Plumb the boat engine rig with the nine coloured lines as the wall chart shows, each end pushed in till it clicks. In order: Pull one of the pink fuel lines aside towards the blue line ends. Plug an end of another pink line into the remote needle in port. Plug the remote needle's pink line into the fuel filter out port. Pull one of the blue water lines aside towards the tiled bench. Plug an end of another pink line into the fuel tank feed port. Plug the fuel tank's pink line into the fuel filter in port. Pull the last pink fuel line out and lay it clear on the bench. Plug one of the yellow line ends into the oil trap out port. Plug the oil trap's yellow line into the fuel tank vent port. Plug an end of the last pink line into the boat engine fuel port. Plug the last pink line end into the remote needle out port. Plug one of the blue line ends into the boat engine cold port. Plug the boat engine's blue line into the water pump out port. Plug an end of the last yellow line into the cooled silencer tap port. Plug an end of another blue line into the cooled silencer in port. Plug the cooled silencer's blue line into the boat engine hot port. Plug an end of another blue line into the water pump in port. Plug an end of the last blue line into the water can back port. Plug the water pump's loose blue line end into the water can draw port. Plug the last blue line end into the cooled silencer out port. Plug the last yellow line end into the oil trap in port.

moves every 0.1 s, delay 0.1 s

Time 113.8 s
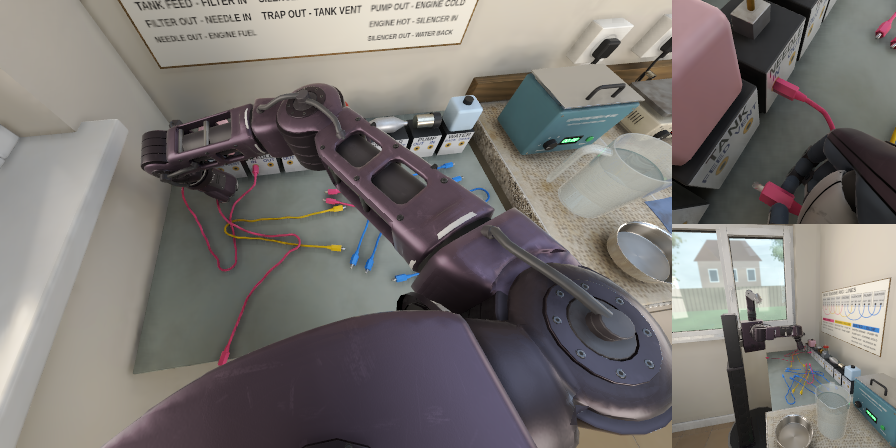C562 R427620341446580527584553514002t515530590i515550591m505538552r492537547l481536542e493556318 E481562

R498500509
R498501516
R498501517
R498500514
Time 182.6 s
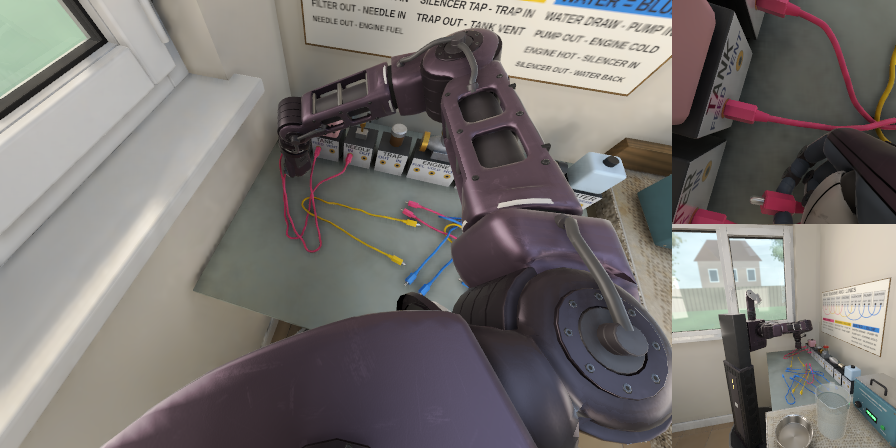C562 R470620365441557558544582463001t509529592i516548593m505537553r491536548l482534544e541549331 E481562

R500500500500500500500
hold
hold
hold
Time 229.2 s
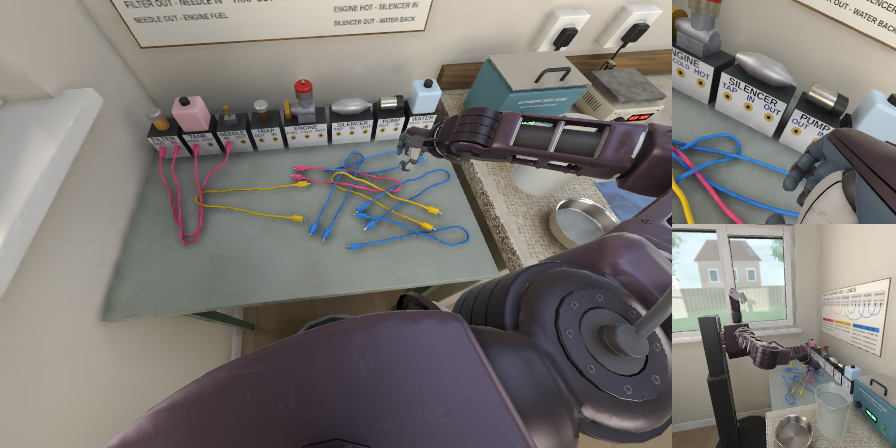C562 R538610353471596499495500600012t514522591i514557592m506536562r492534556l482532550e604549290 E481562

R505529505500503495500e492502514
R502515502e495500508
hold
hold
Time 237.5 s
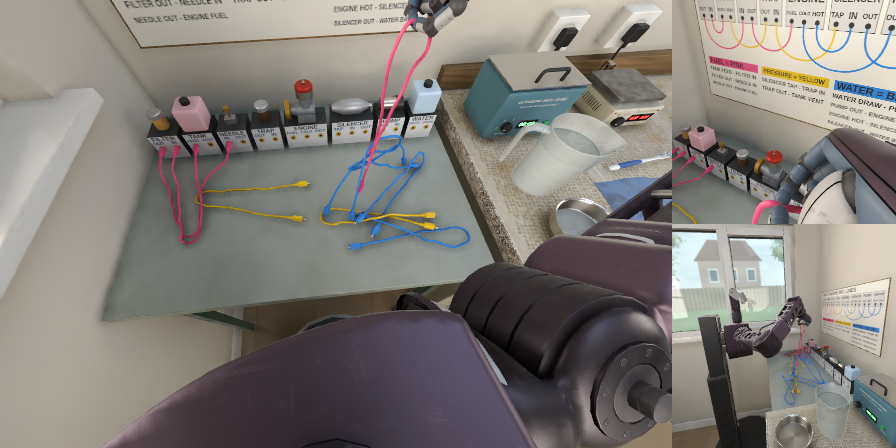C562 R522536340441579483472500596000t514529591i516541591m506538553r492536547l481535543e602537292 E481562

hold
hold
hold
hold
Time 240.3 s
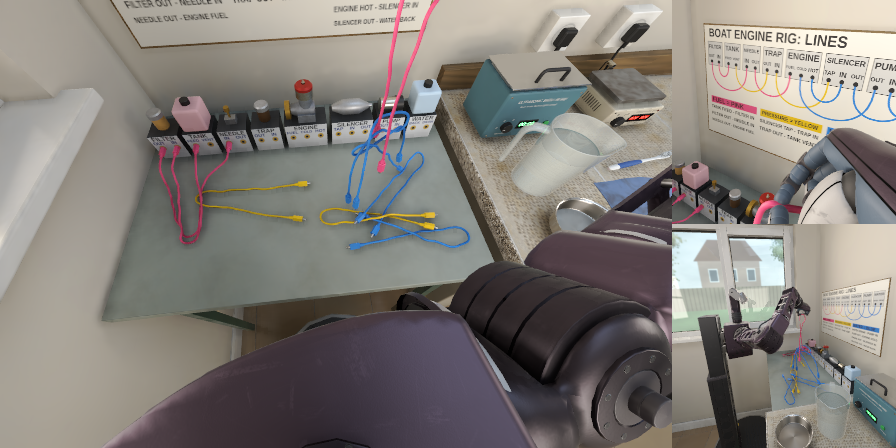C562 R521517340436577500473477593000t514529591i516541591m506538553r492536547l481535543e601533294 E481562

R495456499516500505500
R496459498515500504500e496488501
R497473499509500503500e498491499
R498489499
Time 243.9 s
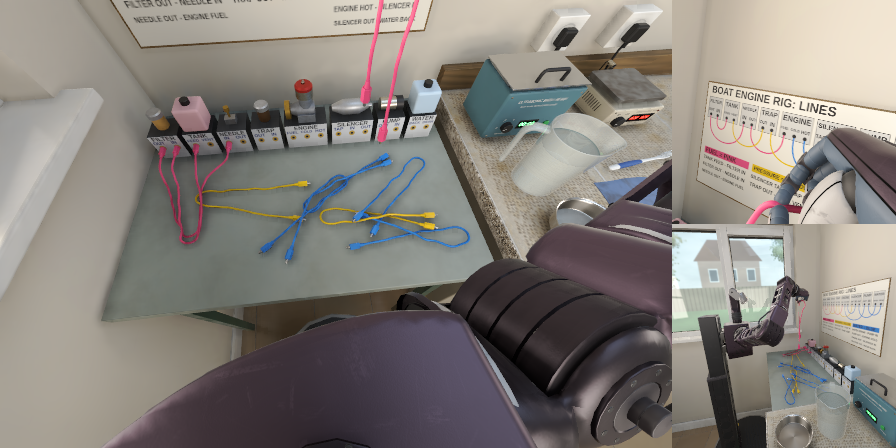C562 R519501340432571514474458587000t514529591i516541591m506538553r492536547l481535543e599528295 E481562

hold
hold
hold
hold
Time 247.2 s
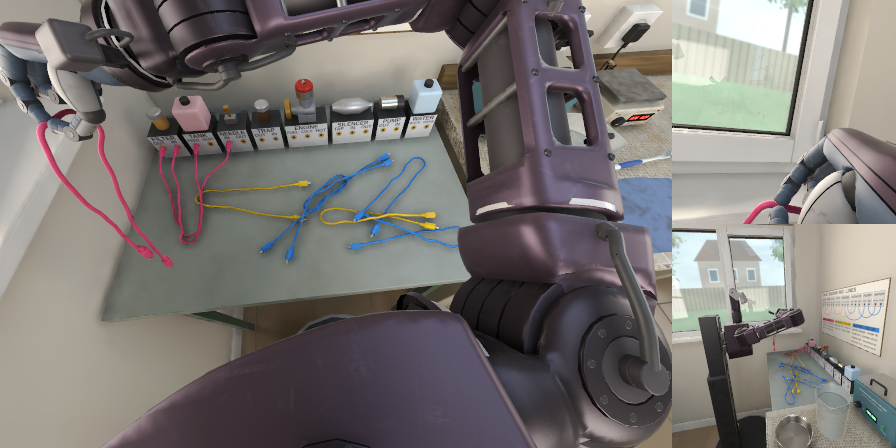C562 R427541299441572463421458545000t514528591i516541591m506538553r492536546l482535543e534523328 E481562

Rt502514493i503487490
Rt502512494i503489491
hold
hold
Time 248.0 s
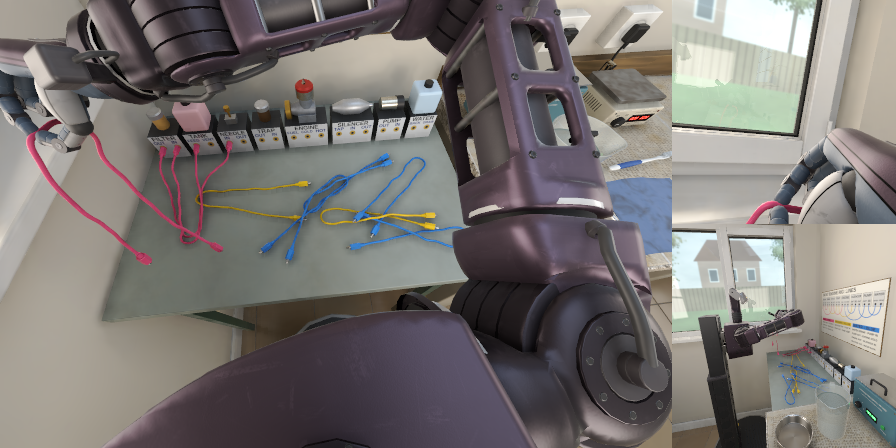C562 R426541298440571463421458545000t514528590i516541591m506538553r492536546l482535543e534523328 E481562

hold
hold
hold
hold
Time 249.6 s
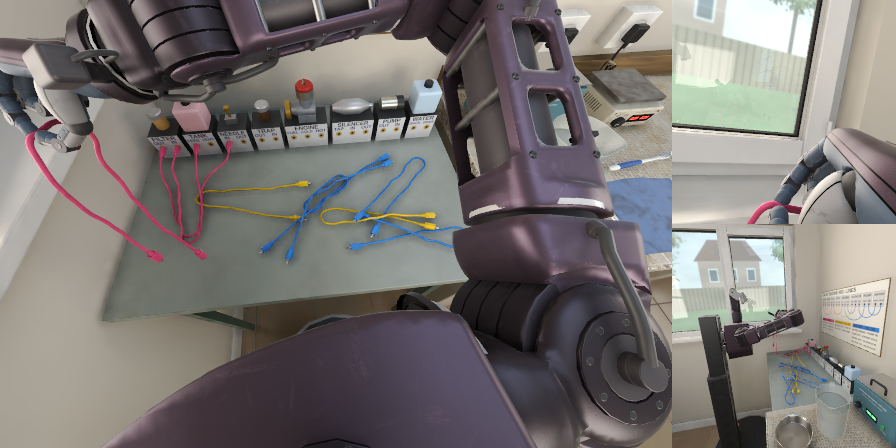C562 R426541298440571463421458545000t514528590i516541591m506538553r492536546l482535543e534523328 E481562

hold
hold
hold
hold
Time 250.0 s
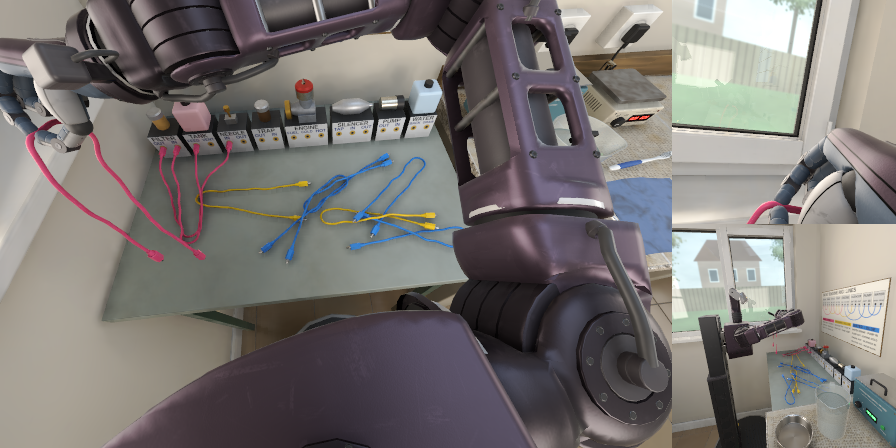C562 R426541298440571463421458545000t514528590i516541591m506538553r492536546l482535543e534523328 E481562

hold
hold
hold
hold
R507516500503498498500
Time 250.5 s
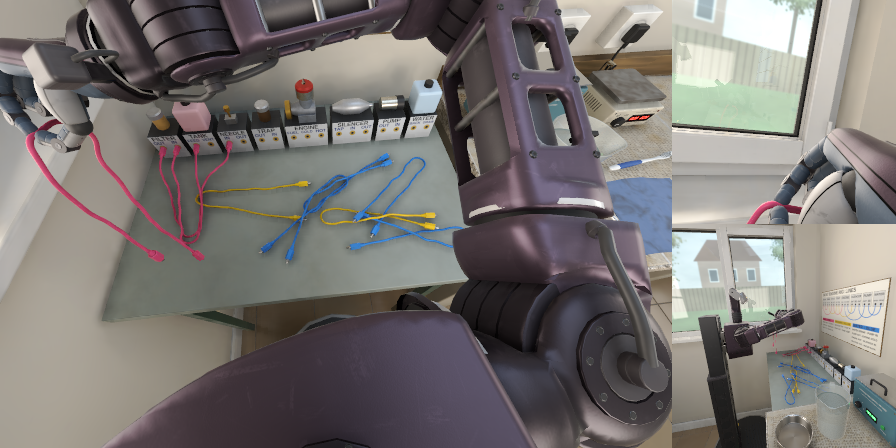C562 R426541298440571463421458545000t514528590i516541591m506538553r492536546l482535543e534523328 E481562

R515532500506496497500
R521541501507495496500
R521541501507494496500
R520541501507494497500
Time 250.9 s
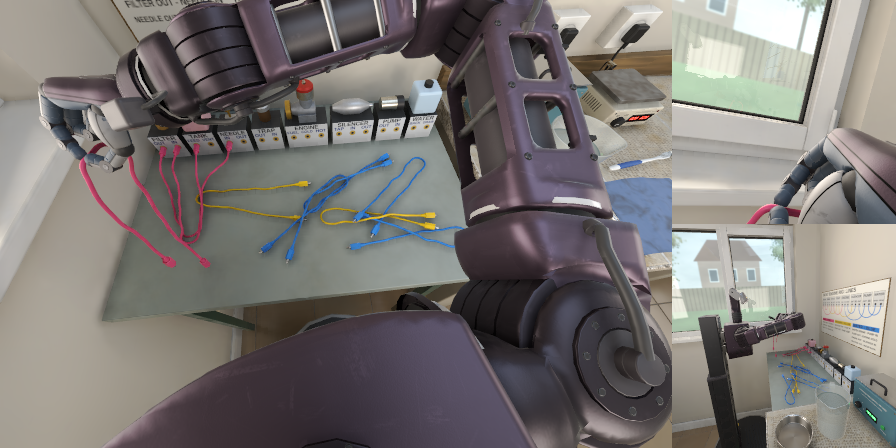C562 R432551299444575465418458539000t514528590i516541591m506538553r492536546l482535543e538528329 E481562

R519542500508495497500
R520542500508495497500
R521541500507495497500
R521538501506496497500
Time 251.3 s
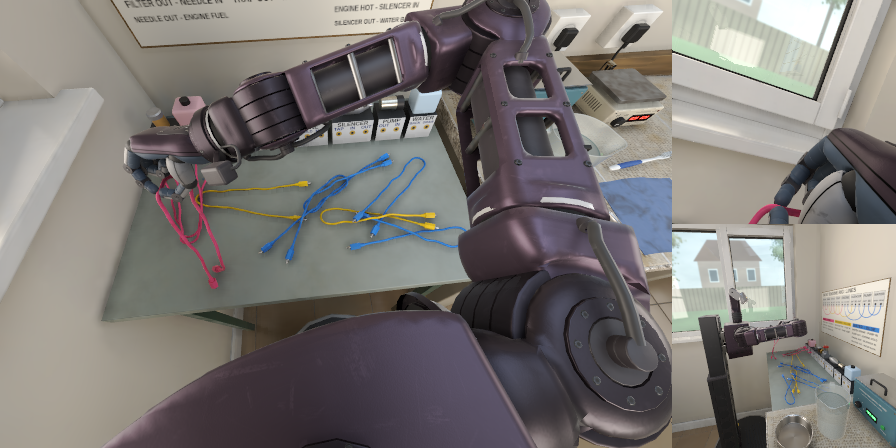C562 R441570300450581470414457527000t514528591i516541591m506538553r492536546l482535543e546540331 E481562

R521535500506497496500i503488492
R522532501505497496500
R523529501504498495500e517505496
R524527501502499495500e520502496
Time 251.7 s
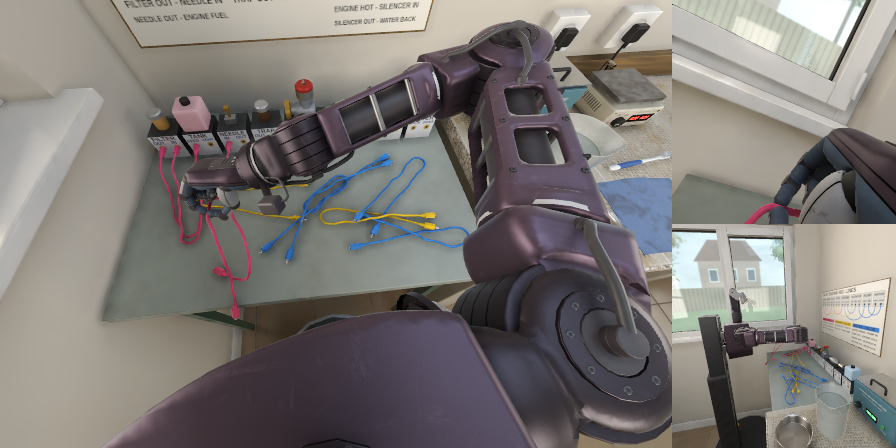C562 R449583301455585474411459521000t514528591i516541591m506538553r492536546l482535543e552545330 E481562

R524524501502500495500
R523523501501500495500
R523522501501500495500
R524521501501500495500e521505493
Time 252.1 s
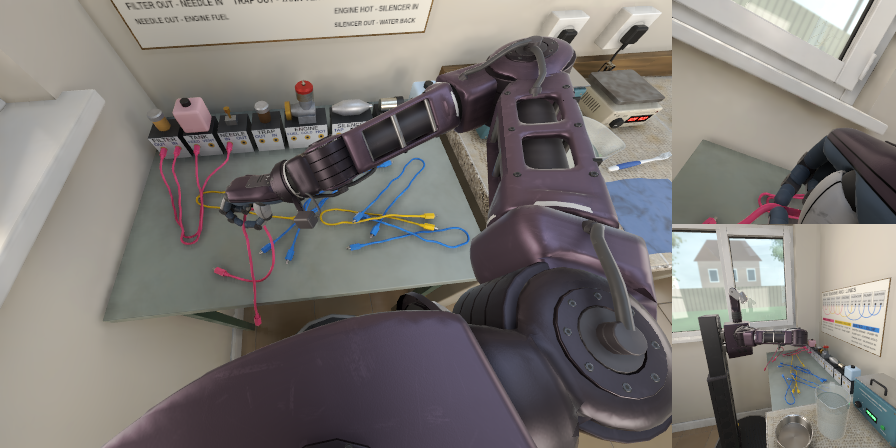C562 R460595302461589476408465519000t514528591i516541591m506538553r492536546l482535543e561548327 E481562

R524520502501500495500e521506492
R524520502500501494500
R523520502501501494500
R523521501501500494500e518503492
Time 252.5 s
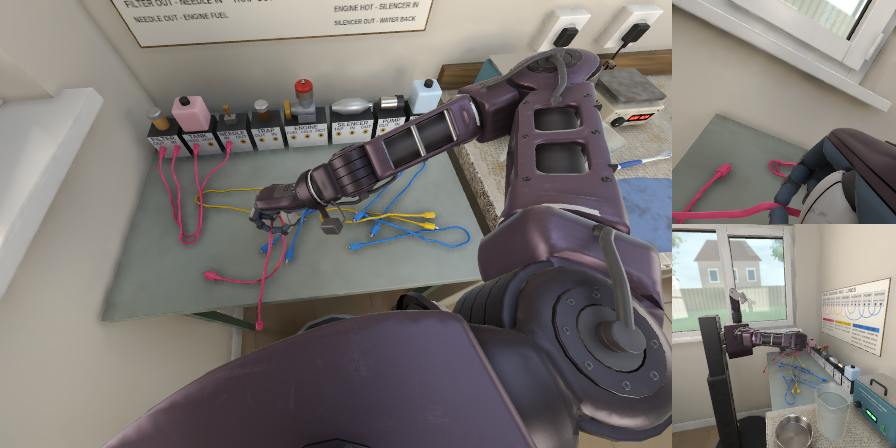C562 R470603303467592477406472520000t514528591i516540591m506538553r492536546l482535543e569549324 E481562

R524521501501500495500e518506490
R524521501501500495500e519505490
R524521501501500495500e517507489
R524521502500500495500
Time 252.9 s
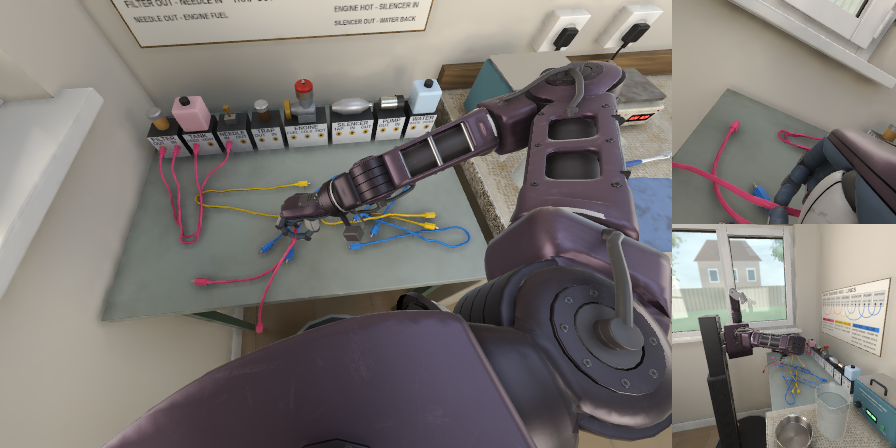C562 R479610303473594478405477519000t514528591i516540591m506538553r492536546l482535543e574551321 E481562

R524521502500501495500
R524520502501501494500
R522519501501500494500
R514512501
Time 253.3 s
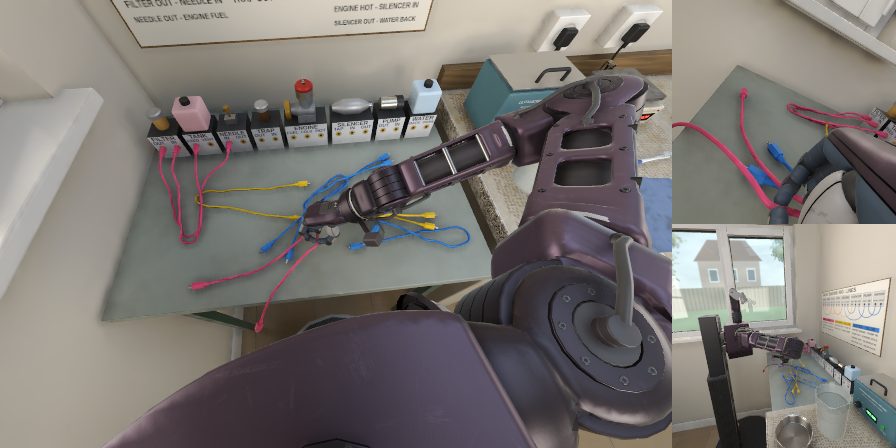C562 R491620305480596479403484520000t514528591i516540591m506538553r492536546l482535543e581552317 E481562

R505505500
hold
hold
hold
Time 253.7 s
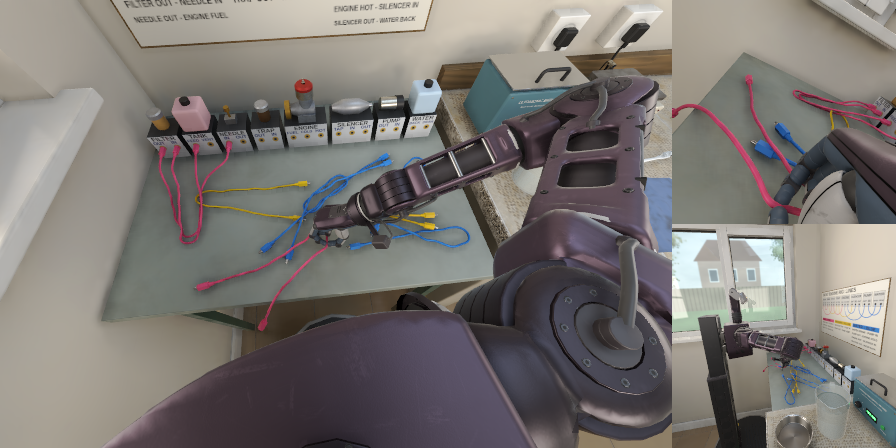C562 R493622305482596479403486520000t514528591i516540591m506538553r492536546l482535543e582552316 E481562

Rt501512495i502492495
Rt501506503i500499505m500496506r500498502
Rt501490512i497519514m498502529r500495520l502495508
Rt499471513i499538513m497529548r498512547l502497530
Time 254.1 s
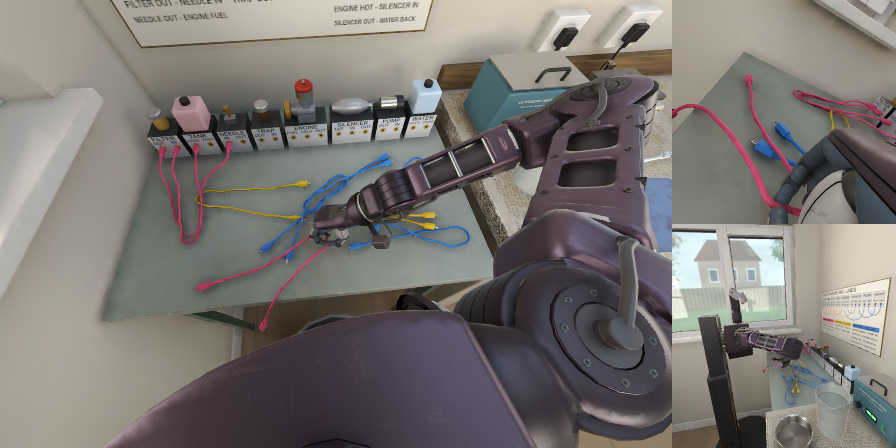C562 R493622305482596479403486520000t514528594i516542596m506535557r492534548l482535543e582552316 E481562

Rt499466508i501538507m499551543r497546552l498521545
Rt499476501i501526499m501548521r497555533l492555533
Rt499487498i502511498m499527504r500539508l491552513
Rt499493498i502507498m499511499l497529498
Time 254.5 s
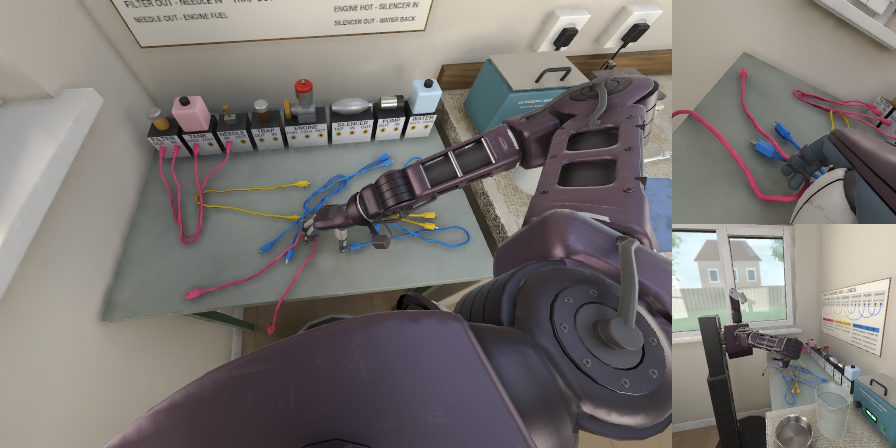C562 R493622305482596479403486520077t513495605i516584606m504583606r489578604l478568592e582552316 E481562

Rr500509498l501509496
R499496500r500508498l501505497
R499484499r501507498
R499472499r501506499
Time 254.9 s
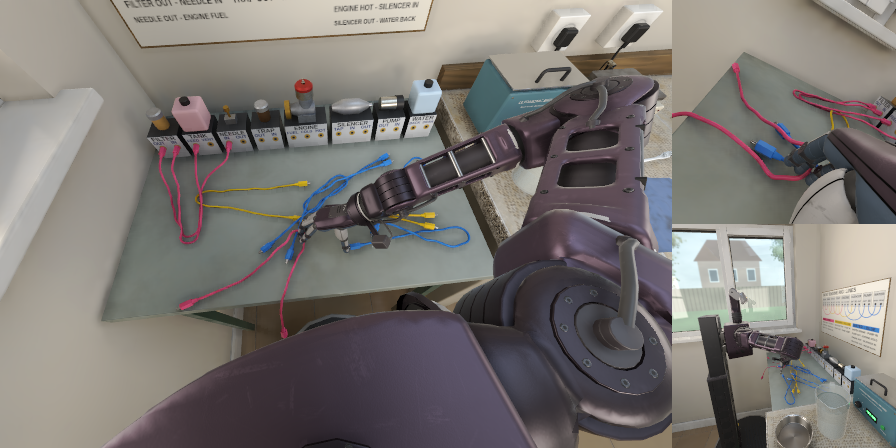C562 R493621305482596479403486520081t512489603i518589604m504591605r489589602l477585588e582550316 E481562

R499466499
R499470499m499497500
R499482499m499497501l500502499
R499493499m499497501r500500499
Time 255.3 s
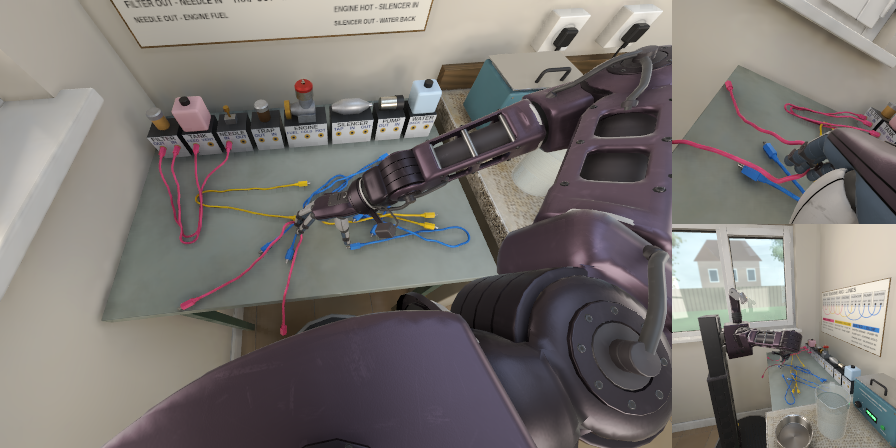C562 R493610305482596479403486520081t512489603i518589604m504591605r490593602l477586587e583542315 E481562

hold
Rm501500500r500498500
Rm501501500r500498501
Rm501500500r500498501
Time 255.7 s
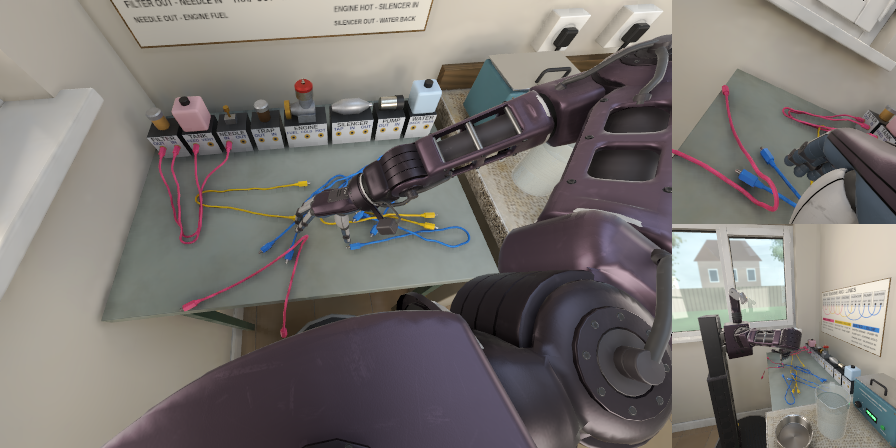C562 R493608305482596479403486520081t512489603i518589604m503589606r490592601l476588586e583541315 E481562

Ri499500500m500488500r500492502l500499501
Ri497500500m500462488r500471498l501483506
Ri496500500m501452467r501450478l505457499
Rm502466461r502455457l506448476
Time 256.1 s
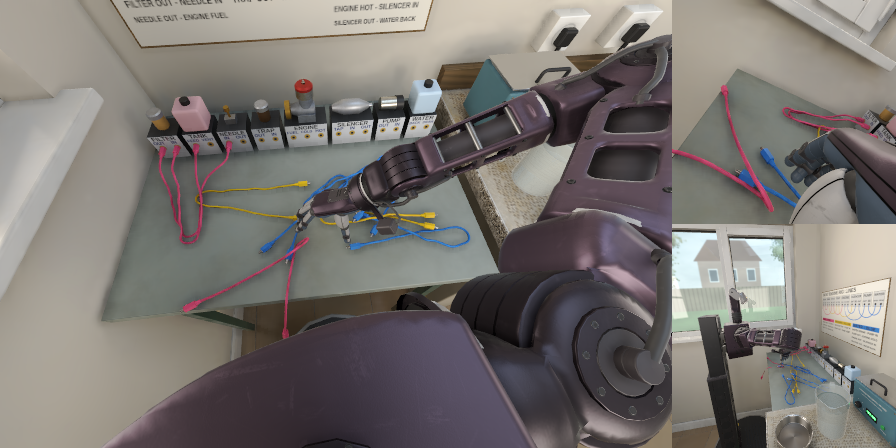C562 R493608305482596479403486520073t512489603i515589604m503560599r490569602l477576591e583541315 E481562

Ri498500500m501486471r501476461l504467460
Rr501495477l501490468
Rl500501485
Rr500500496
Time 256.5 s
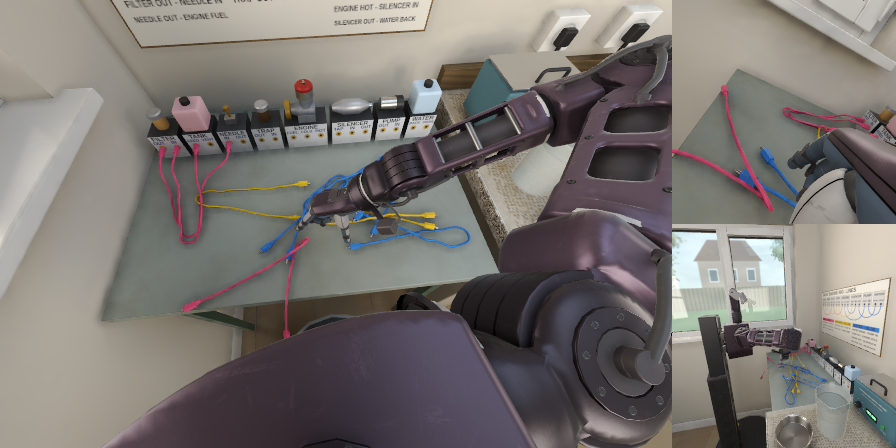C562 R493608305482596479403486520061t512489603i513589604m505536563r491534558l482533553e583541315 E481562

R493502495500498498500t500508501i499493501
R478509484500494495500t501511498i500488497
R465515475499491493500t500512494i500487492
R462518473499490493500t500512488i501488487
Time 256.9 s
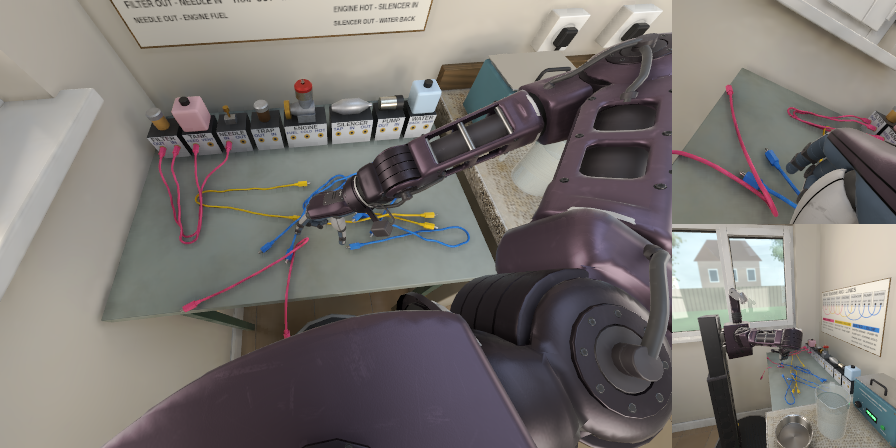C562 R488610301487597478402490515046t513499603i513578603m505536563r491534556l482533551e573544322 E481562

R467518476499491494500t500511489i501490490
R473518479500492495500t501512493i501490495e453514516
R479516483500494496500t501510497i501490499e462511511
R488509490t501510499i501489500
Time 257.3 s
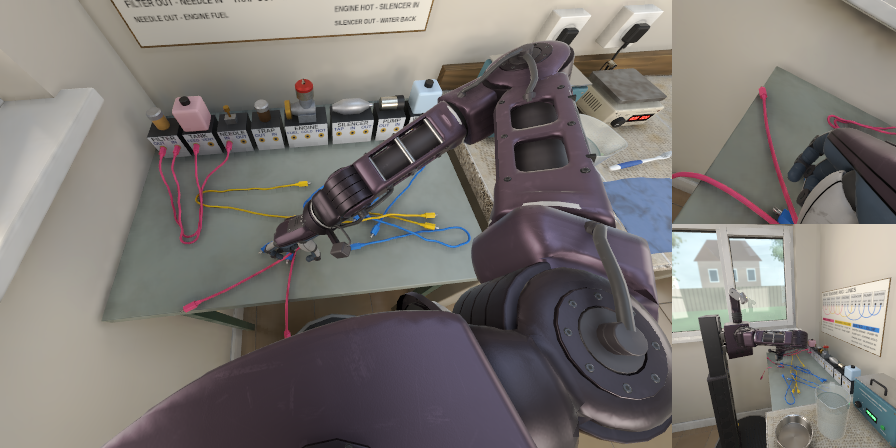C562 R476618292498597476400499502024t514513591i514564592m505536563r491534556l482533550e554550329 E481562

Rt500504499i500499499
Rt500507498i501494497m500500498r500500498l500500498
Rt500501500i500497500m500501500r501500500l500500499
Rt500502500i500496500r501500500
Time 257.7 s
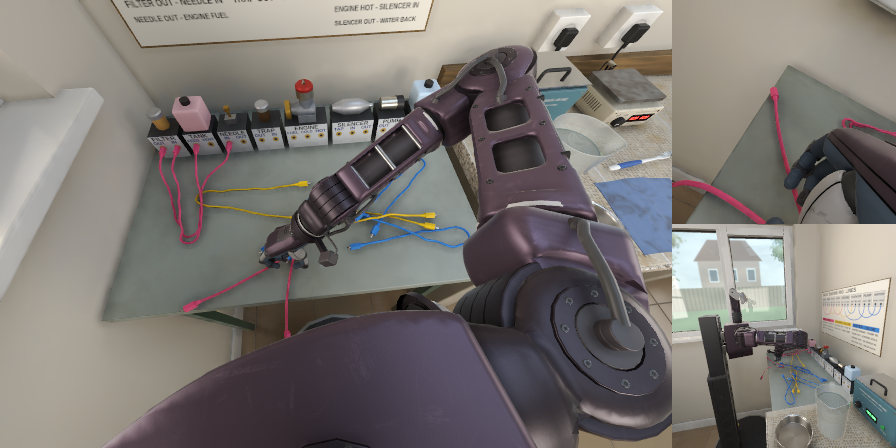C562 R475619290500597476400500501013t514521590i515558590m505536562r491534555l482533550e553551330 E481562

Rt501509497i502489496m500500498r500500499l501500499
Rt500503500i500499501m501500500r499500501l501500501
R499507495t500504499i500496500m500500499r499500500l501500500
R499516488t500497502i499505503m500500502r500500501l500500501
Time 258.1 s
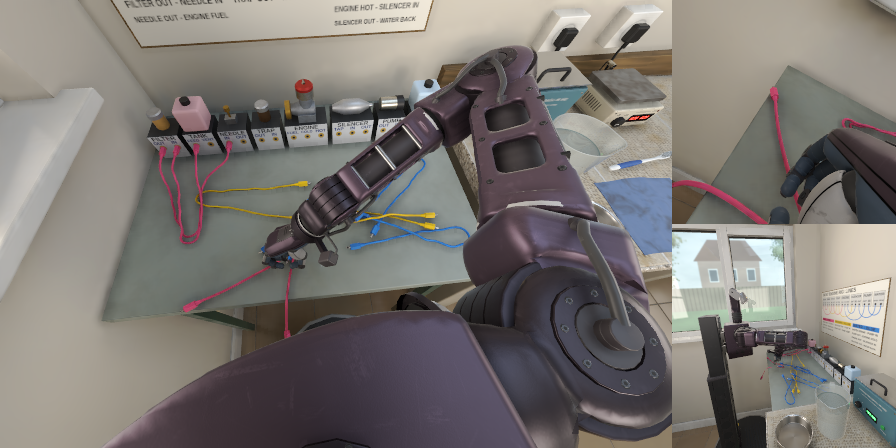C562 R475619290500597476400500501004t514527589i515550590m505536561r492534555l482533550e553552330 E481562

R500520486t500498501m500500501
R500520488
R500517493
R499515497
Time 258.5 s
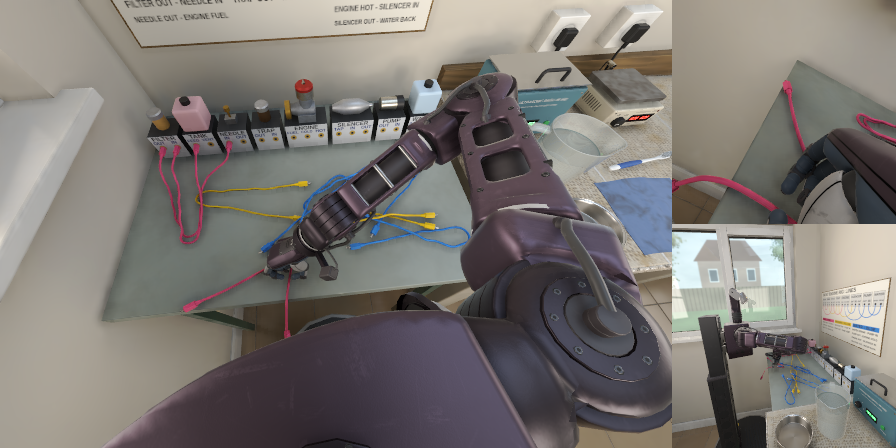C562 R475626286500597476400500501007t514525590i515554592m505536562r492534555l482533550e552560329 E481562

R499509499
R499504499
hold
hold
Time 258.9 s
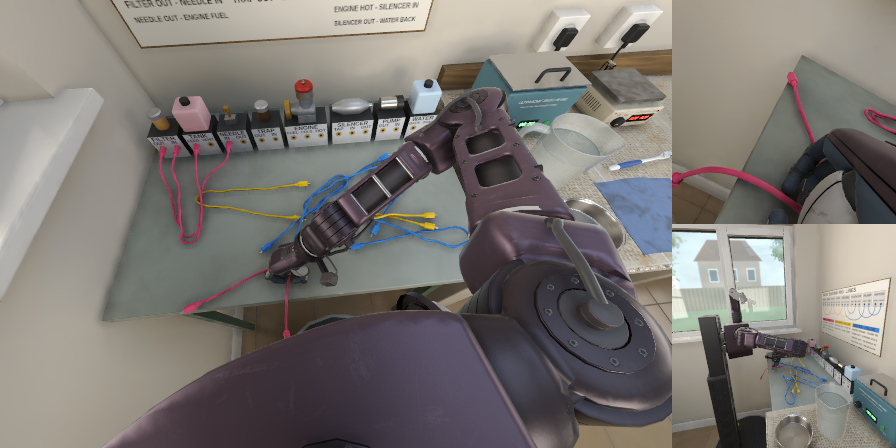C562 R475630286499597476400500501007t514525590i515554591m505536562r492534555l482533550e552563328 E481562

Rt500504501i500496501
R500503499
Ri500495501
Ri501495500
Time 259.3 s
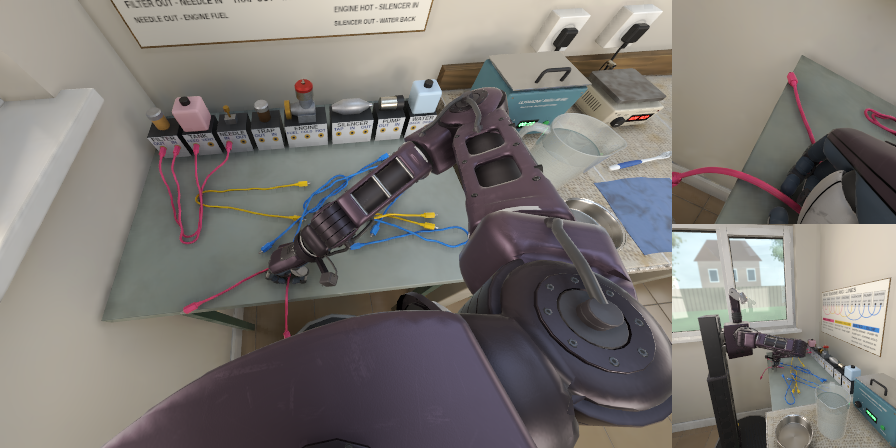C562 R475630286499597476400500501003t515528590i515550591m505536562r492534555l482533550e552563328 E481562

Ri501495500
Rt500502500i501495500
Rt500503501i500496500
Ri500496500
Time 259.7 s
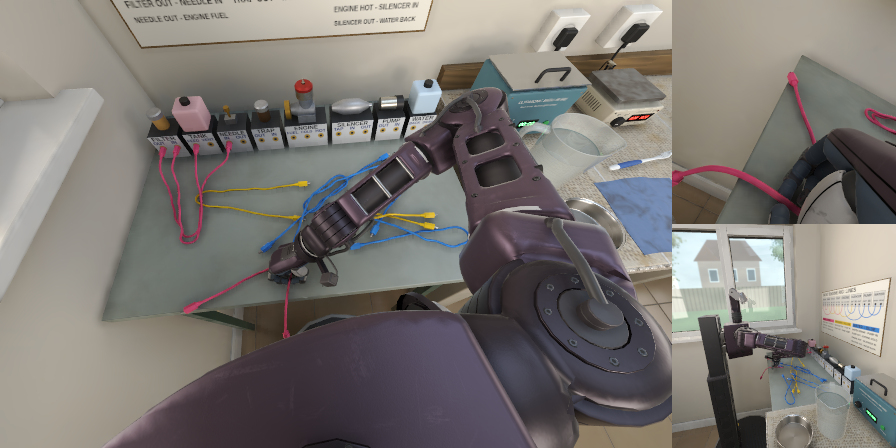C562 R475630286499597476400500501000t515530590i516545591m505536562r492534555l482533550e552563328 E481562

Rt500504501i500496500
Rt500499500i500499500
Rt501509496i502491495m500500499r500500499l500500499
Rt503517490i504484488m500500497r500500497l500500498
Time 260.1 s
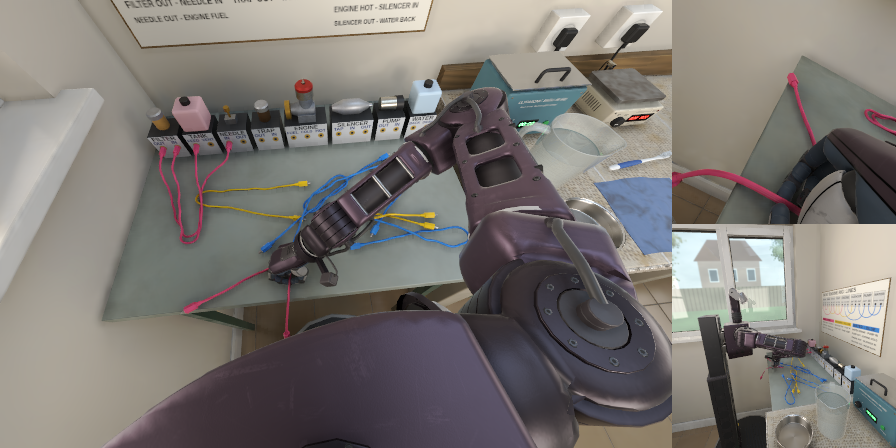C562 R475630286499597476400500501000t515530590i516544592m505536562r492534555l482533550e552563328 E481562

Rt503522486i505480484
Rm500500497r500500497l501500498
Rm500500497l501501498
Rr500500498
